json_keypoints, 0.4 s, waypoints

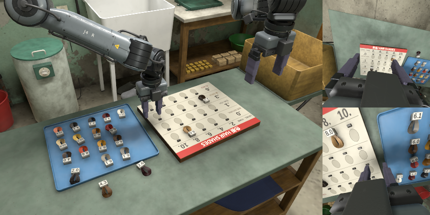R 175 -190 877, 0 0 -100, -6 -100 0, 38. L 388 62 1082, 0 0 -100, 0 -100 0, 94. Base. Camera 821 -481 1461, -70 35 -62, 45 89 1
{"right": {"points": [174.4, -189.1, 996.9, 176.9, -160.7, 876.8, 173.1, -218.6, 877.0]}, "left": {"points": [388.3, 62.4, 1201.9, 388.2, 5.3, 1082.0, 388.2, 119.3, 1081.9]}, "base": [0.0, 0.0, 0.000]}

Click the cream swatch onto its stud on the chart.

{"right": {"points": [79.5, -266.1, 974.4, 84.5, -238.2, 854.2, 74.3, -295.3, 854.6]}, "left": {"points": [388.3, 62.5, 1201.8, 388.3, 5.5, 1081.8, 388.3, 119.5, 1081.8]}, "base": [-0.1, 0.1, 0.000]}
